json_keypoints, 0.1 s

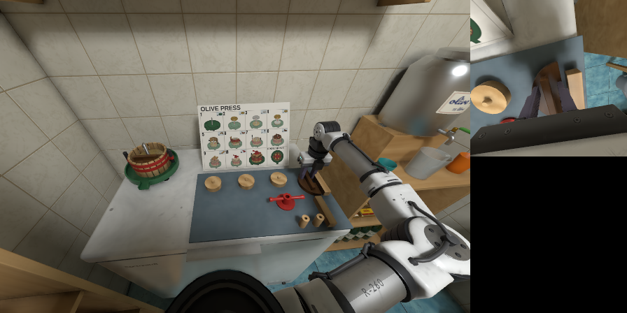R 667 -385 39, 0 0 -100, -6 -100 0, 34. Base. Head -8 41. Camera 254 -12 547, 75 -11 -65, -14 -99 0
{"arm": {"points": [667.1, -384.9, 158.9, 668.3, -358.0, 38.9, 664.9, -412.0, 38.9]}, "base": [0.0, 0.0, 0.000], "head": [-0.140, 0.714]}

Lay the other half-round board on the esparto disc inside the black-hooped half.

{"arm": {"points": [666.7, -385.0, 159.1, 667.0, -374.9, 39.1, 665.7, -395.0, 39.1]}}
